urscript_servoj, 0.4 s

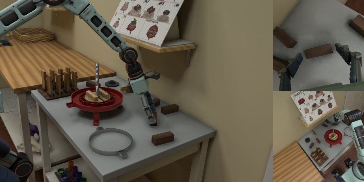R joints 18 51 -6 84 -5 22 19, 652 -289 35, 33 -25 -91, -59 -81 1, 108. Torso joints 294. Base. Camera 19 -1106 550, 51 77 -37, 84 -54 5
servoj([0.3215, 0.8859, -0.1073, 1.4669, -0.0842, 0.3794, 0.3282])
rq_move(56)
set_torso([0.294])
set_base([0.000, 0.000, 0.0000])

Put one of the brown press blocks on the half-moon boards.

servoj([0.3235, 0.8989, -0.1065, 1.4593, -0.0837, 0.3705, 0.3273])
